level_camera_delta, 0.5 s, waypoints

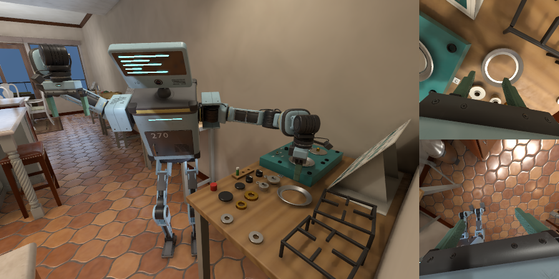R -549 147 724, 0 100 0, -100 0 -6, 110. L 349 405 662, -1 100 0, -51 0 -86, 60. Base. Camera 1343, -1 35 94, 100 2 0

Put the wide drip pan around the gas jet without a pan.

R500500500 L480550466501499500500 B500500500
